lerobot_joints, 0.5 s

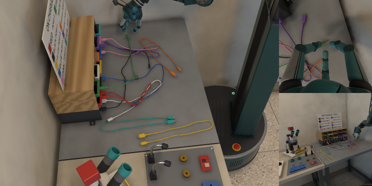R joints 23 12 75 47 -63 90, 534 -103 59, 31 -7 -95, -64 -75 -16, 24, tips 0 -21 153, 18 10 153, -18 10 153. Torso joints 766. Base. Camera 245 1081 1058, 13 -61 -78, -99 -14 -6
{"j1.pos": 22.7, "j2.pos": 12.0, "j3.pos": 75.4, "j4.pos": 47.0, "j5.pos": -62.7, "j6.pos": 89.6, "grip.pos": 16, "thumb_x.pos": 0.0, "thumb_y.pos": -20.6, "thumb_z.pos": 152.6, "index_x.pos": 17.6, "index_y.pos": 10.2, "index_z.pos": 152.9, "middle_x.pos": -17.5, "middle_y.pos": 10.1, "middle_z.pos": 152.6, "t1.pos": 766.0, "forward.pos": 0.0, "left.pos": 0.0, "turn_left.pos": 0.0}

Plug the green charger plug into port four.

{"j1.pos": 17.4, "j2.pos": 15.9, "j3.pos": 73.9, "j4.pos": 36.5, "j5.pos": -66.5, "j6.pos": 102.5, "grip.pos": 10, "thumb_x.pos": 0.0, "thumb_y.pos": -17.0, "thumb_z.pos": 152.1, "index_x.pos": 13.7, "index_y.pos": 7.9, "index_z.pos": 152.4, "middle_x.pos": -14.1, "middle_y.pos": 7.9, "middle_z.pos": 152.1, "t1.pos": 766.0, "forward.pos": 0.0, "left.pos": 0.0, "turn_left.pos": 0.0}
